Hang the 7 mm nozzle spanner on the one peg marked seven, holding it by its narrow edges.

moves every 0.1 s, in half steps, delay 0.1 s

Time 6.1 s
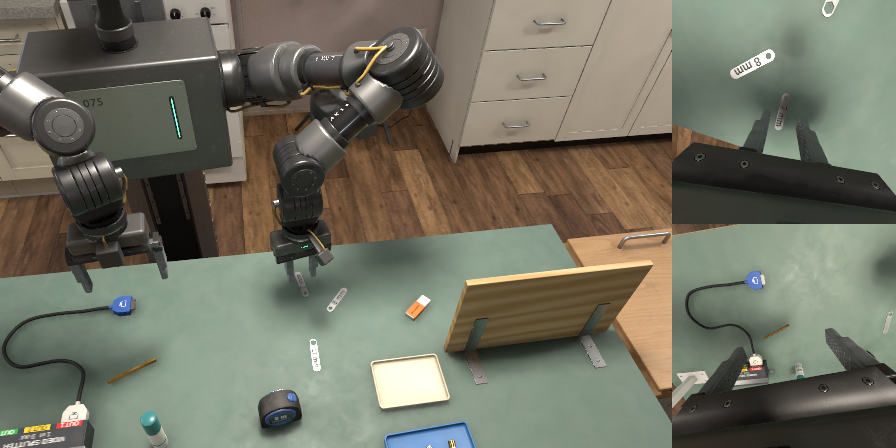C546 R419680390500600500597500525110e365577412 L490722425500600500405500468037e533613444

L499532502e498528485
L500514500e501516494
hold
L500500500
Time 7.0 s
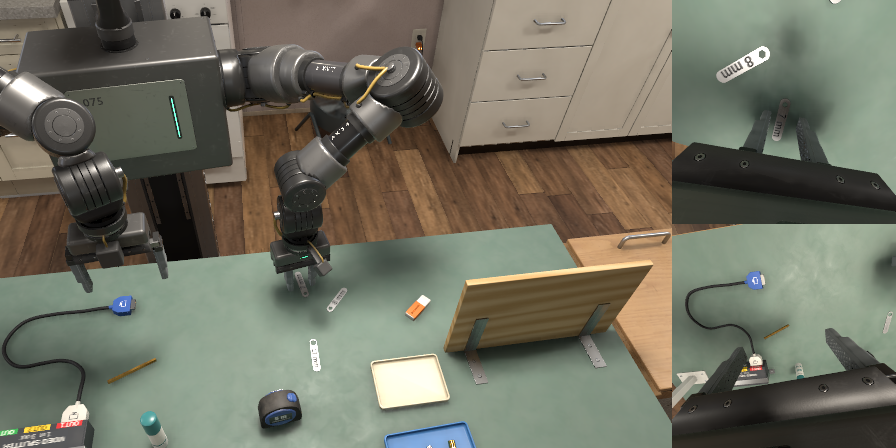C546 R419680391500600500597500525110e365577411 L490727425500600500405500467029e533617442

L504504509
L502504508
L500506504
L499506502
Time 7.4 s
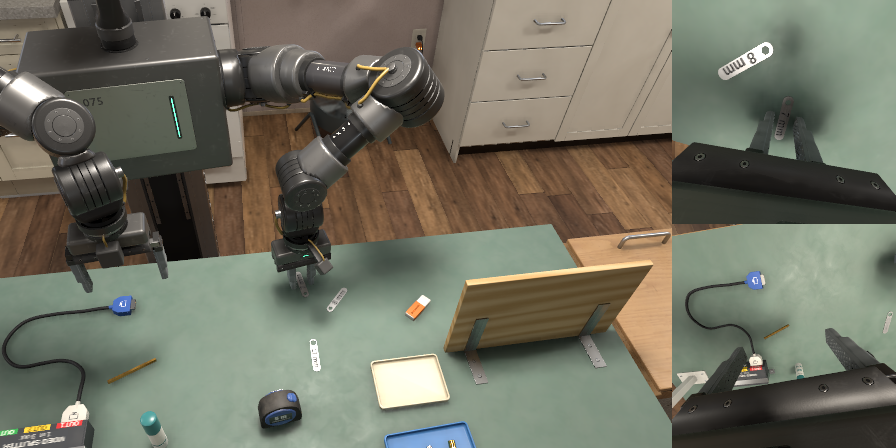C546 R419680391500600500597500525110e365577411 L490727427500600500405500467028e534618443

L500508500
L500508500
L500508500
L500500500
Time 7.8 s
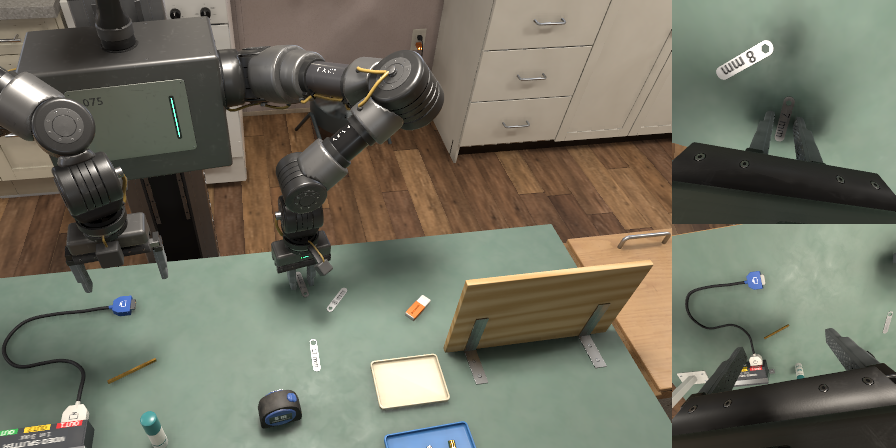C546 R419680391500600500597500525110e365577411 L490728427500600500405500467028e534618442

hold
hold
hold
hold
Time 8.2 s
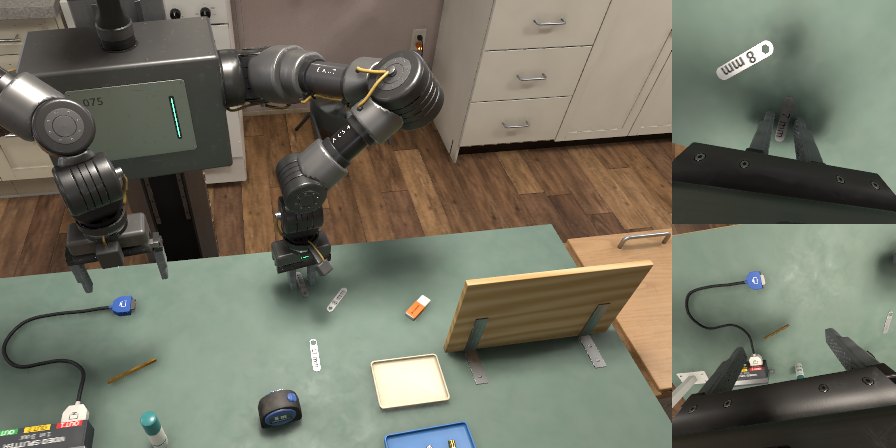C546 R419680391500600500597500525110e365577411 L490728427500600500405500467028e534618442

hold
L500502500
L500504500500500500472
hold
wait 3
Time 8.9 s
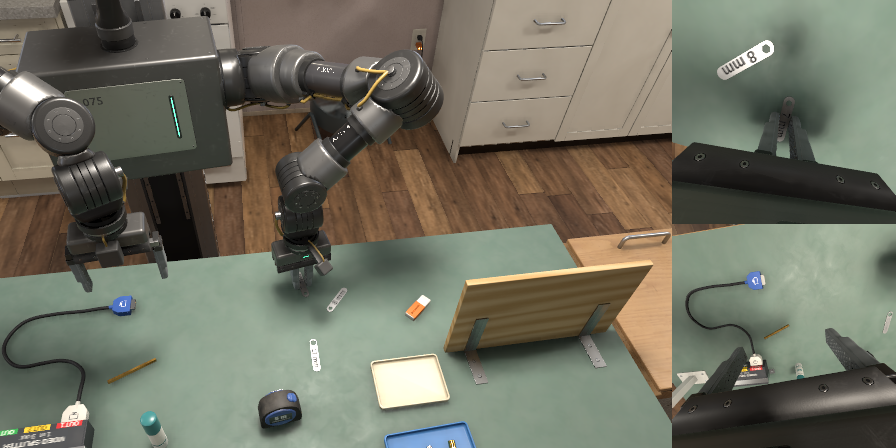C546 R419680391500600500597500525110e365577411 L490728427500600500405500467013e534618442

hold
L498500499
L498486499
L498464499
L500432500
L499410502
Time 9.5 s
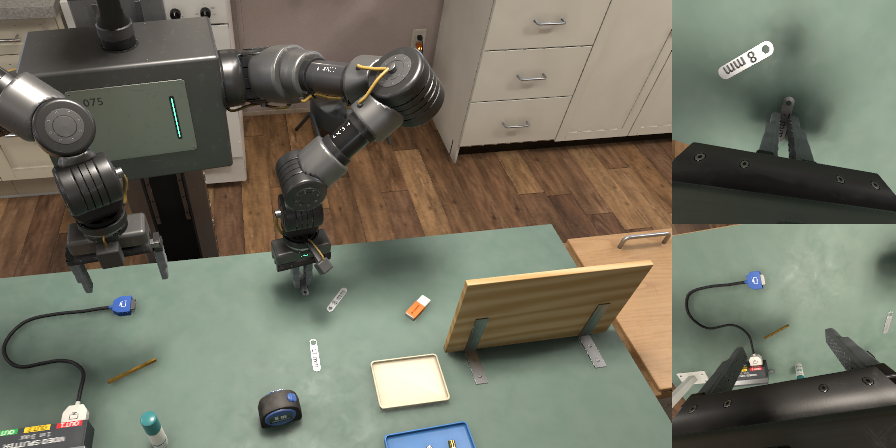C546 R419680390500600500597500525110e365577411 L490725427499600500405499467013e534613445

L499400502
L500404500e496432552
L498420499e496444545
L500442500e497464531
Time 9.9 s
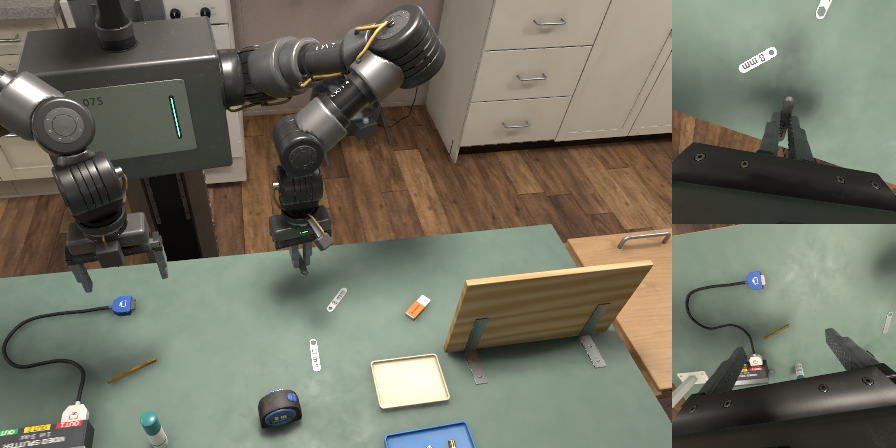C546 R419680391500600500597500525110e365577411 L490707427500600500405499467013e533600454

L500468500e497480517
L500486500
hold
hold
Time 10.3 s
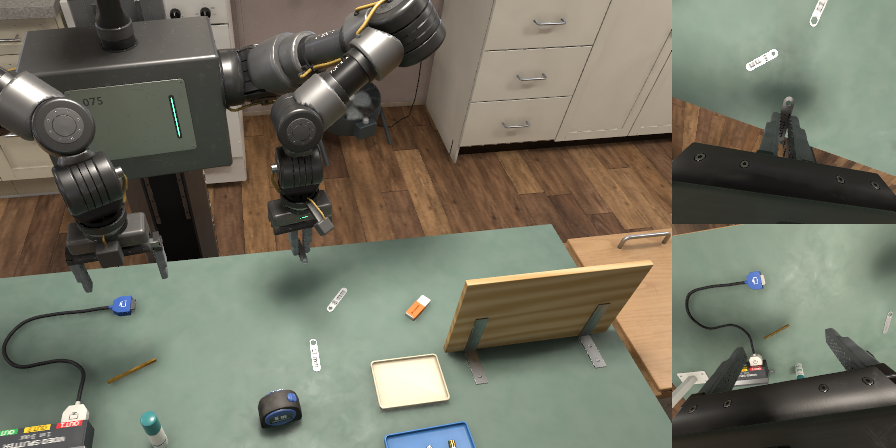C546 R419680391500600500597500525110e365577411 L490701427500600500405500467013e533597457

hold
L518494502
L543486503497500498500
L573476503488502497500
L597470504476502497500
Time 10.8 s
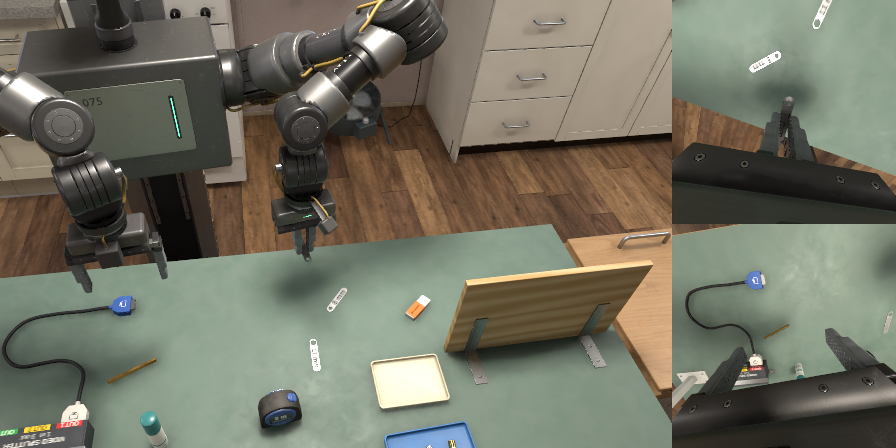C546 R419680390500600500597500525110e365577411 L495699427500600499405500468013e537597464

L608468504467504496500e580538637
L614470503461504495500e581562650
L618472500459504491500e576586654
L621474498454504490500
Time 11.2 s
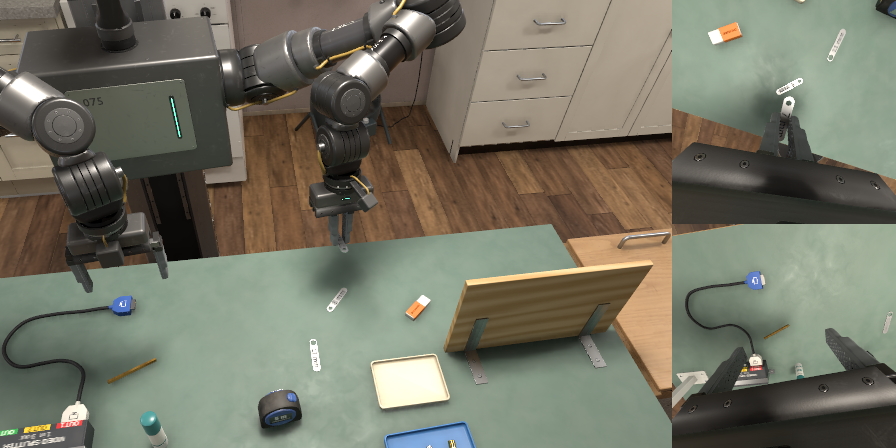C546 R419680391500600500597500525110e365577411 L515693428502597478405495471013e552608491

L623478499455504489500
L625480500457504490500
L630484499457504490500
L629488498457504490500e499722584
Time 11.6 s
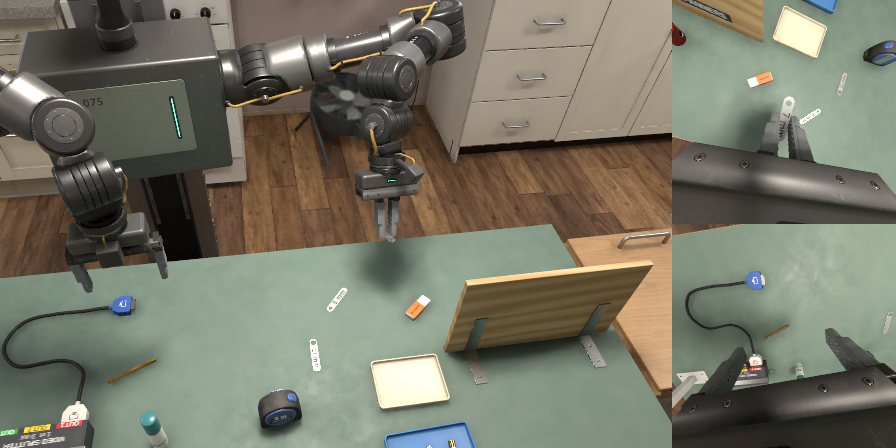C546 R419680391500600500597500525110e365577412 L538689428506587451403493475013e560639517

L630494496455504489500e477706571
L630498499457502490500e463654567
L632500500457500490500e458610568
L635500499456500487500e459584559
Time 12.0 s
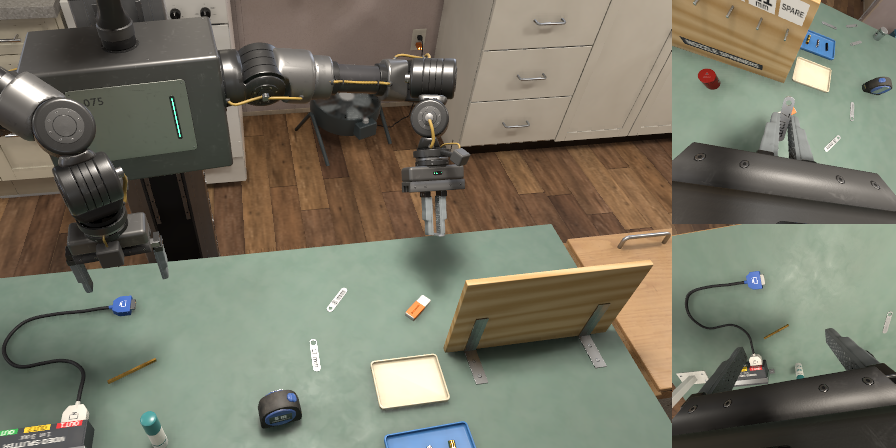C546 R419680391500600500597500525110e365577411 L561688427508570429402492481013e555671530

L636502497456500487500e462574542
L632504495455500486500e467570522
L627506492454500488500
L622508489454500488500
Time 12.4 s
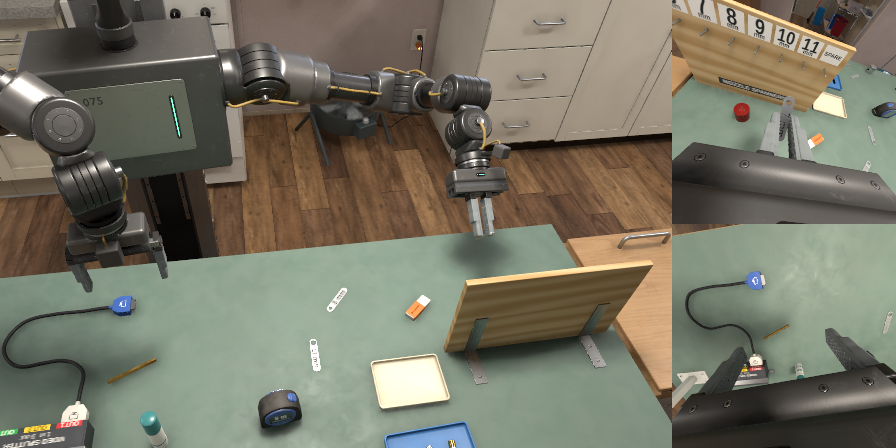C546 R419680391500600500597500525110e365577411 L585689427511547413401494484013e549683535

L614508486455500489500
L608508482456500487500
L600508475456498487500
L594510467458498488500
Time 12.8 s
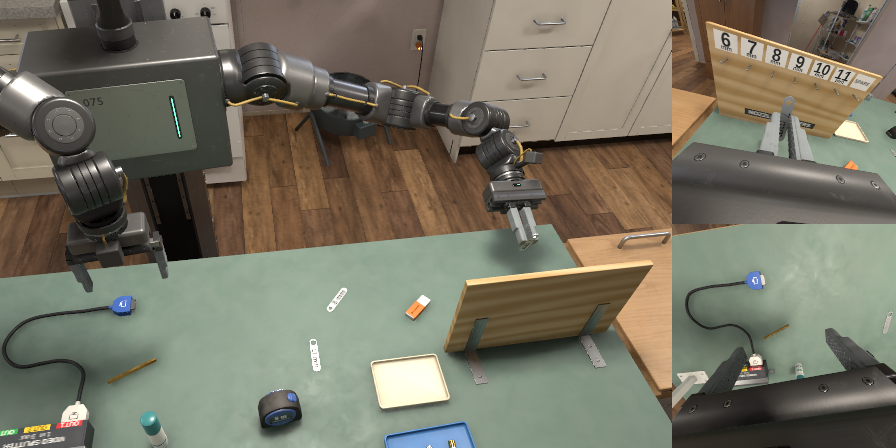C546 R419680391500600500597500525110e365577412 L606691424513520403401497487013e549689529

L584510449468498492500
L571508431480498495500
L551502433490498496500
L531498446
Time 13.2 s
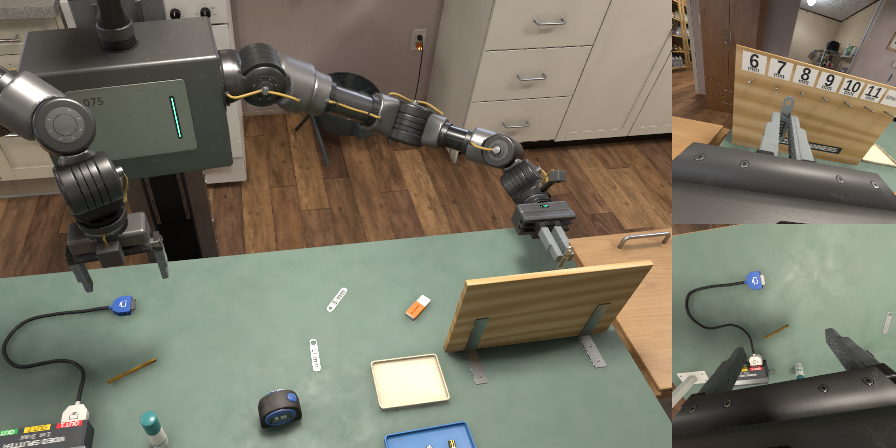C546 R419680391500600500597500525110e365577412 L620694414513501401401499487013e553686511

L514496466
L507494481
L504498490
hold
